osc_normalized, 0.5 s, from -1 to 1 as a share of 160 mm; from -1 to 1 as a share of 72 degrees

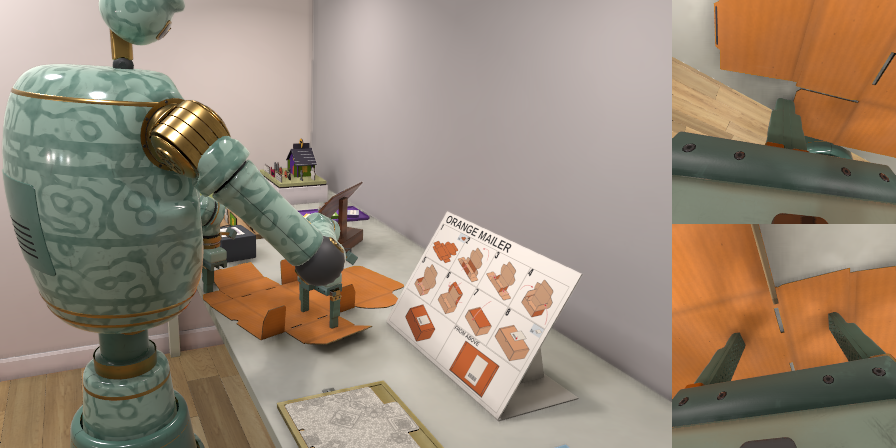R 424 -128 815, 1 0 -100, -2 -100 0, 100. L 301 177 813, -1 4 -100, -1 -100 -4, 0. Base. Camera -445 -1137 1456, 64 71 -30, 75 -67 3

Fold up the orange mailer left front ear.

[0.000, 0.000, 0.000, 0.000, 0.000, 0.000, -0.82, -0.003, -0.106, 0.250, -0.189, 0.004, -0.001, 1.00, 0.000, 0.000, 0.000]
